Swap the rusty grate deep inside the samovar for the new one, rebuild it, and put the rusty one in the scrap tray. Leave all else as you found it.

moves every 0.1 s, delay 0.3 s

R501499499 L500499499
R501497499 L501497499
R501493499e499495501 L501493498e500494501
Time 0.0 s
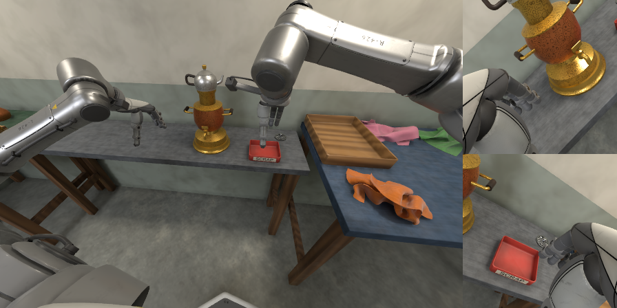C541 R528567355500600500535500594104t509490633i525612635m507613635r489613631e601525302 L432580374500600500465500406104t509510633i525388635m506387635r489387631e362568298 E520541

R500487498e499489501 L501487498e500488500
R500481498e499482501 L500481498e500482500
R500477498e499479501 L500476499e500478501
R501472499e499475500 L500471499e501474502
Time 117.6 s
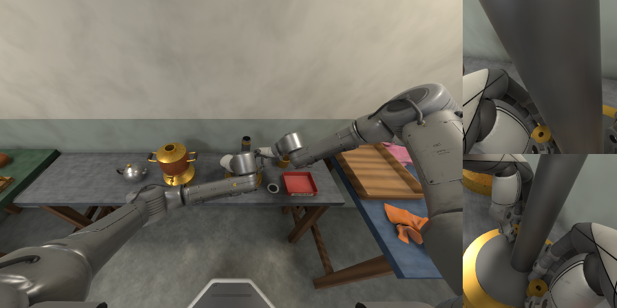C546 R532658377482596480425499566016t516535634i525566636m507568636r489562632e604548325 L505657377517596520576500434016t516465634i525434635m507431636r489439631e437617310 E500546

R501499499500502500500i500501500m500501500r500501500 L500499496500502500500t500501500i500499500m500499500r500499500
R501499499500503500500t500499500
R499500497500512500500i500501500m500501500r500502500 L500500498499512500500t500501500i500500499m500500499r500498500
R497501496499528500500t500498500m500501500r500502500e539547474 L499500499499528500500t500501500i499500499m500500499r500498500e465490505
R499500495499540499500t499495500i499504500m500505500r500506500e544567463 L498499499500540500500t499505500i499497499m500496499r500494500
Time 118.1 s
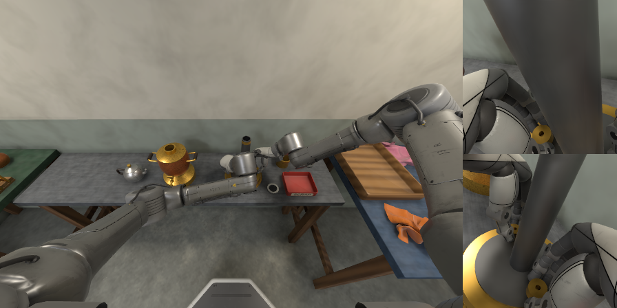C546 R533658377482596481425499567020t516533634i526569636m506569636r489562632e604548325 L505657377518596520575501433020t516466633i525431636m507429637r488439631e437617310 E500546

R501499496500550499500t499494500i499505499m500505499r500508500e530574463 L497499500500549499500i499496499m500495499r500492500
R501499497501557500500t499496500m500504499r500509500e509567473 L497499501499556499500t499504500i500496500r500490500
R499499498502561501500t500499500 L496499501499560499500m500499500
R497499498502561500500m500499500e470549501 L497498502499561499500t500501501i500500501m500501500r500496500e463446519
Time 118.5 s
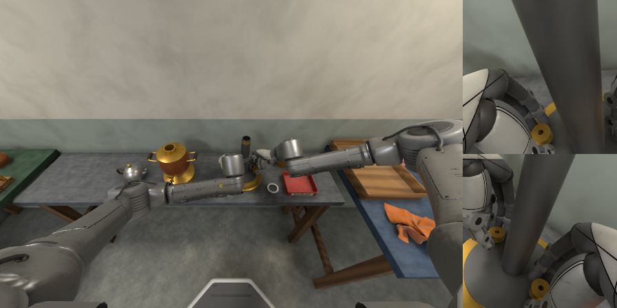C546 R532658376476597490466501594028t515529634i525572636m507574636r489568632e619570312 L505657377524597509533501406027t515470634i525427635m507425636r488433631e419611313 E500546

R497499498501553500500 L498498503500552498500m500502500
R498498499501543500500 L498497503500541498500t500501500i500501500
R499499499501536499500e465523509 L500497502499535499500
R499499498501531499500 L501497502499530499500e519441529
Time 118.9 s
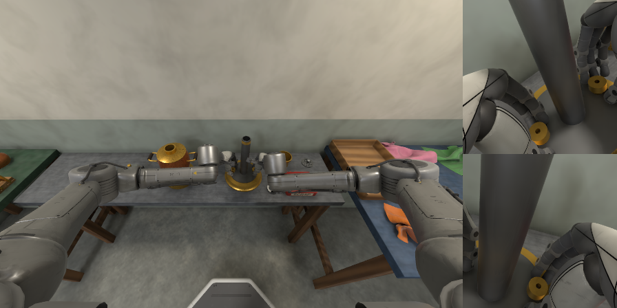C546 R532658377476596512545501590031t515528634i525574635m506574635r489574632e612590310 L505658377522597488454499411030t515472634i525426636m507425635r488426631e405591320 E500546

R499498499501520499500 L500496503500518499500
hold
hold
hold
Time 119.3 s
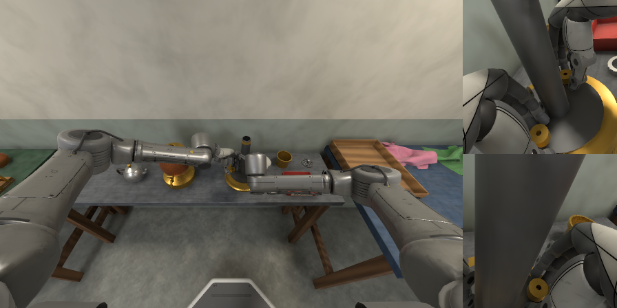C546 R532658377483596521577500564030t515528634i525574635m506574635r489574632e600598312 L505658377517596480423500436030t515473634i525426635m507426635r488426631e408572329 E500546

R501499499499500500500t500501500i500499500m500498500r500497500 L500499499500499500500t500499500i500502500m500502500r500501500
Rt501504500i500496500m500496500r500494500 Lt501496500i500505500m500505500r500504500
Rm500496500
R500499499t501504500i500496500m500495500r500494500 Li500505500m500505500r500504500
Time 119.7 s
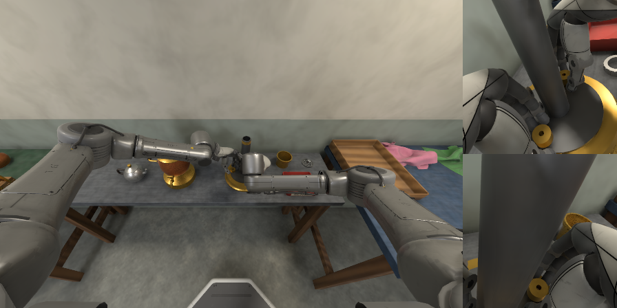C546 R532658377483596521577500563030t515528634i525574635m506573635r489574632e600598313 L505657377517596479423500437030t515472634i525426635m507426635r488426631e409571329 E500546

Rt500503500i500496500m500495500r500494500 Lt500497500i500505500m500505500r500504500
Rt500503500i500496500m500495500r500494500 Li500501500m499500500r500504500
R500499499500499500500t500503500i500501500m500501500r500494500 Lt500497501i500499500m500499500r500504500
Rt500504499i500498499m500499499r500499500 Lt500499500i500503499m500502499r500505500
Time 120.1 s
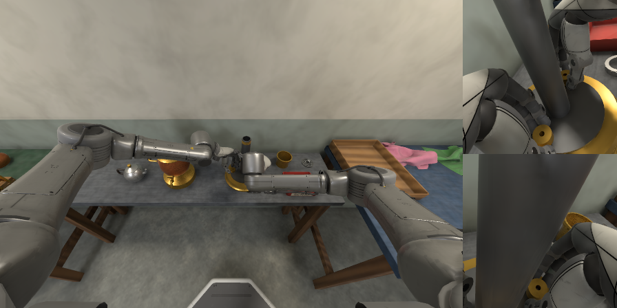C546 R532658377483596520577500563021t516532634i525569635m506568635r489566632e600598312 L505657378517596479423500436021t515468634i525431636m507431636r488431631e409571329 E500546

Rt501510497i499495498m500497498 Lt500494498i499507498m500505498r500505500
R500499499500498500500t501514496i499491498m500494498 L500500498500498500500t501489496i499511497m500507498
R500499499500488500500t501513496i499492498 L500500496500488500500t501487496i499511497e491526489
R501499499500476500500t500511497 L499500495500476500500t501487496e485551476
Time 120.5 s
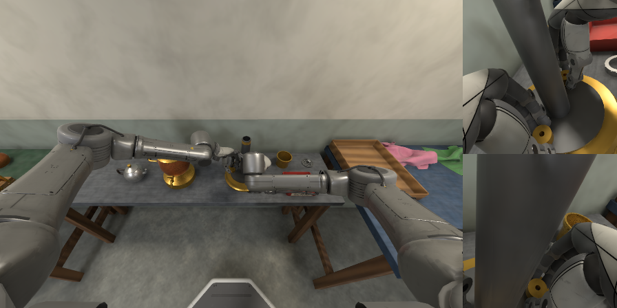C546 R532658377483596520577500564019t516534634i525569635m507568635r489562632e600598312 L505657378517596479423500436019t516467634i525432636m507431635r489437631e409571329 E500546

R501499499500469500500t500508498i499494499m500496499 L499500495500468500500t501487496m500506498
R501499499500463500500t500510497i499493498e532476493 L499500495500462500500t500489496m499508497
R501499500500452501500t501512496i499492497m500495498 L500500495501452500500t500490497m499509497
R501499501500443501500t501513496i499491497e532460495 L500500495501443500500t500490497i498509497e530556478
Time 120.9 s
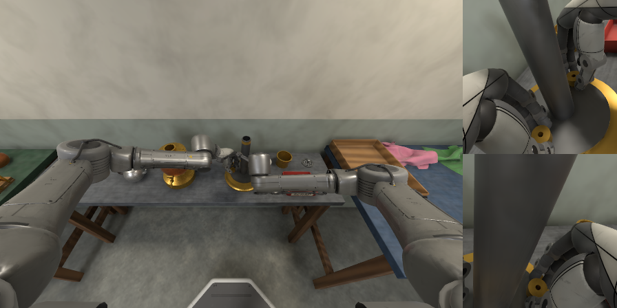C546 R532658377479597515556500583017t516534634i525568635m507567635r489563632e608593311 L505657377522596484443499418016t516464633i526434635m507430636r489439631e404587321 E500546

R501500500499439501500t501513496 L501500495501438500500t500491497e547549484
R500500500499442501500t500512497 L501500495501442500500t500490497e557538490
R500499500499451502500t500512496 L501500496500451500500t500490497e556527494
R498499500499460502500t500511497 L500499497500460501500t500490497e551517497
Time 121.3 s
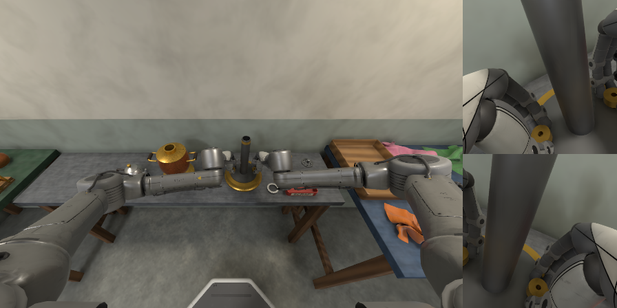C546 R532658377475597499496500600017t516535633i525568635m507568635r489563632e618582309 L505657377527596501503500400016t516464633i525434635m506430636r489439631e409604314 E500546

R497499501500466501500t500511496 L500499497500464501500t500490497e546509501
R499498501500477500500t500512497 L500499497500475501500t500490497
R500497500500490499500t500513496 Lt500490497
Rt500511497i499493498m500496499 Lt499490497
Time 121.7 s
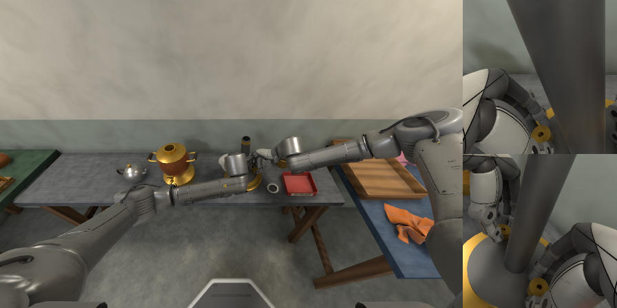C546 R532658377480596481431500572017t516535633i525567635m506567635r489563632e607552322 L505657377520596519569500427016t516465633i525434635m506431636r489439631e433617310 E500546

Rt500508498i499495499 Lt499489497
Rt500507498m500497499 Lt499491498i499507498m500507498
Rt500503499i500497499m500498499 Lt500496499i499503499m500503499
R500499498500501500500t500500499i500499500m500500499 L500500496t500501500i500499500m500500499
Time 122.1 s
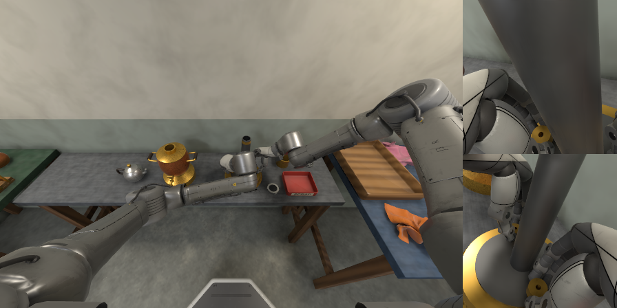C546 R533657377482596480425500566017t516535634i525568635m506568635r489563632e602546326 L505657377517596520575500434016t516465633i525434635m506431636r489439631e437617310 E500546

R501499498500502500500t500499500i500500499m500501500r500501500 L500500496500502500500m500499500r500499500
R500499498500503500500i500501500r500502500 L500500497500504500500t500501500r500498500e495496502
R499500496500513500500t500499500m500501500r500502500 L499499498500514500500t500501500i500500499m499500500e481493504
R498500495500527500500t500498500i499501500m500502500r500503500e544553471 L498499499500527499500t500503500i499499500m500499500r500497500
R501500495500536499500t499496500i500503500m500504500r500504500 L498499499500535499500t499504500i499497499m500497499r500496500
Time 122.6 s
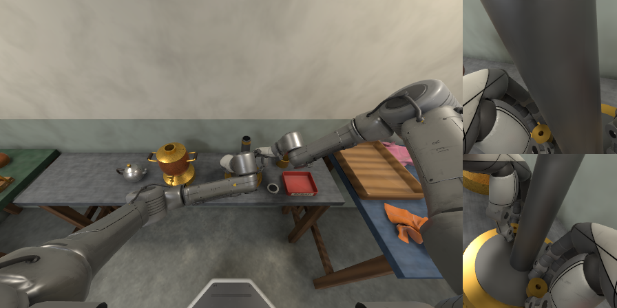C546 R533657377482596480426500567020t516534633i526570636m506569635r489563632e603547325 L505657377517596520574501433020t516466633i526431636m507429636r489438631e436616311 E500546

R501499497501544499500t499497500 L498499500499543500500
R499499497501552500500e510566473 L497500501499552500500t500501500e446469508
R498499498502559500500 L496499502499559499500
R496498498502561500500e473550499 L496498502499561498500e459447518
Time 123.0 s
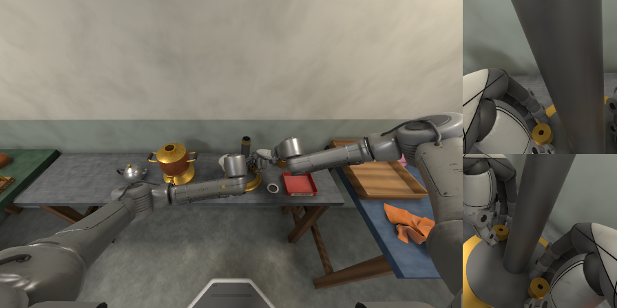C546 R532658376477596487456502590026t515531634i525572636m506573635r489567632e619570312 L505658377523596512544500410026t515469633i525428635m506427636r488435631e420612313 E500546

R497499497501554500500t500499501i499500500r500502500e464539507 L498497502500554498500m500499501r500499500e476444522
R497499497501543500500t500498501r500505500 L499497503500542498500i500500501
R498499498501535499500r500506500 L500497502500535498500t500501500r500499500
R498499498500531499500e466519509 L501497502499531499500m500498501
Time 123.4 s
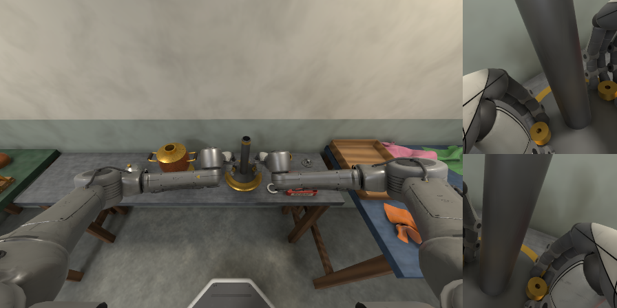C546 R533658377475596509535501594028t515530633i526573636m506574635r489568632e612590310 L505658377523597490465499406026t515469633i525427635m506426635r488433631e405592320 E500546

R498499499500522499500 L500497502500521499500
L499497502
L499498499500502500500i500499500m500501500r500497500
Lt500501501r500494500
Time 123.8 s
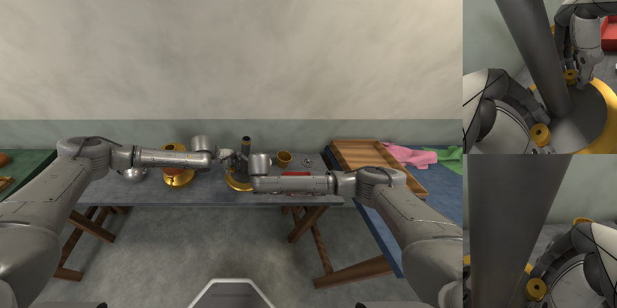C546 R532658377482596519575501566029t515528634i525573636m506574635r489574632e601598312 L505658377517596480425500434028t515470633i525427636m506425636r488432631e408572329 E500546

Lt500502501m500501499r500494500
Rt500502500i500498500m500499500r500498500 Li500502500m500503499r500501500
Rt501505500i500495500m500495500r500494500 Lt500497500i500506499m500506499r500504500
R500500499501499500500t501506500i500494500 L501499499500499500500t501495500i500506500
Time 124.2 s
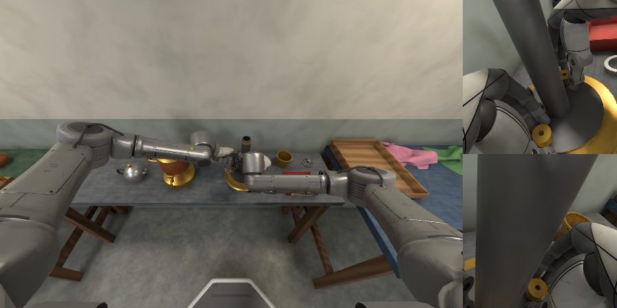C546 R532657377483597520578500563029t515528634i525573636m506574635r489575632e600598312 L505657377517596479423500437029t515471634i525427636m506426636r488428631e409571329 E500546

Rt501505500i500494500m500495500r500494500 Li500506500m500505500r500505500
Rt501504500m500495500r500494500 Lt501496500i500499500m501500500r500504500
Rt500499500i500500499m500498500r500494500 Lt501496500i500499500m500499500r500505500
Rt501506498i499496498m500499499 Lt500496499i499504499m500502499r500504500
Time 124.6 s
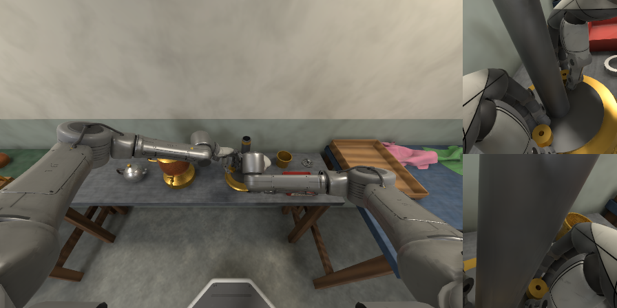C546 R532658377483596521577500564021t516533634i525569636m506569635r489569632e600598312 L505657377517596479423500436021t515468634i525431636m506431635r488431631e409571329 E500546

Rt501512496i499492497m500498498 Lt501491497i499509498m499504499
Rt501512496i499492498 Lt501485495i499511497m500506498
Rt501511497m500497499 Lt501490497i499507498m500504499
Rt501510497 L500499499500499500500t500491497m500503499
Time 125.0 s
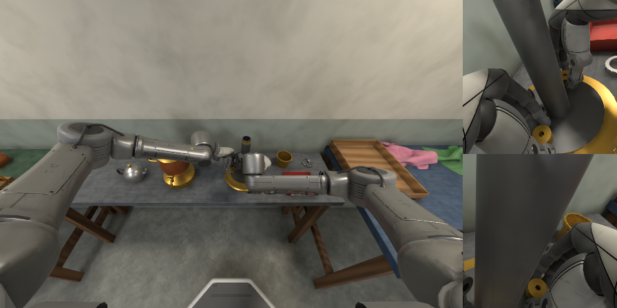C546 R532658377483596521577500564019t516533634i525568635m506568635r489563632e600598312 L505657377517596479423500436019t516466634i525432636m507431635r488437631e409571329 E500546

R500499500500490500500t501510497 L500500497500490500500t500491497i499506498
R500499500500477500500t501510497 L500500496500478500500t500491497e486547479
R501498499500469500500t501511497i499492498m500497499 L499500496500470500500t500490497i500507498r500501500e487559472
R501499499500465500500t501513497i499491498 L498500496500465500500t500489497m500505498
